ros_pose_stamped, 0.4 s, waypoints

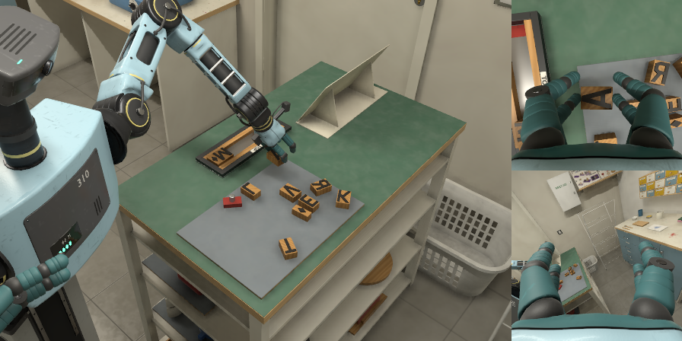R 368 -274 550, 66 75 -10, 68 -65 -34, 112, tips 19 -66 131, 19 66 131, -19 66 131, -19 -66 131. L 289 623 90, 24 41 -88, 88 -48 1, 44, tips 18 30 131, 19 -30 131, -19 -31 131, -19 32 131. Base. Camera 659 -486 1032, -28 70 -66, 93 37 0
right_pose: {position: {x: 0.3680, y: -0.2742, z: 0.5505}, orientation: {x: -0.719, y: -0.182, z: -0.554, w: 0.378}}
right_gripper: {position: 0.1117}
right_thumb: {thumb_x: 0.0186, thumb_y: -0.0658, thumb_z: 0.1312}
right_index: {index_x: 0.0186, index_y: 0.0657, index_z: 0.1312}
right_middle: {middle_x: -0.0186, middle_y: 0.0657, middle_z: 0.1312}
right_ring: {ring_x: -0.0186, ring_y: -0.0657, ring_z: 0.1312}
left_pose: {position: {x: 0.2886, y: 0.6227, z: 0.0899}, orientation: {x: -0.833, y: -0.495, z: -0.214, w: 0.121}}
left_gripper: {position: 0.0442}
left_thumb: {thumb_x: 0.0182, thumb_y: 0.0299, thumb_z: 0.1309}
left_index: {index_x: 0.0186, index_y: -0.0305, index_z: 0.1308}
left_middle: {middle_x: -0.0186, middle_y: -0.0315, middle_z: 0.1309}
left_ring: {ring_x: -0.0186, ring_y: 0.0316, ring_z: 0.1310}
base: {forward: 0.0000, left: 0.0000, turn_left: 0.000}

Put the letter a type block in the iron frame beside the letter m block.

right_pose: {position: {x: 0.3681, y: -0.2737, z: 0.5505}, orientation: {x: -0.719, y: -0.183, z: -0.555, w: 0.378}}
left_pose: {position: {x: 0.2478, y: 0.6327, z: 0.0925}, orientation: {x: -0.622, y: -0.745, z: -0.167, w: 0.175}}
left_gripper: {position: 0.0445}
left_thumb: {thumb_x: 0.0182, thumb_y: 0.0300, thumb_z: 0.1309}
left_index: {index_x: 0.0186, index_y: -0.0311, index_z: 0.1308}
left_middle: {middle_x: -0.0186, middle_y: -0.0265, middle_z: 0.1309}
left_ring: {ring_x: -0.0186, ring_y: 0.0266, ring_z: 0.1310}
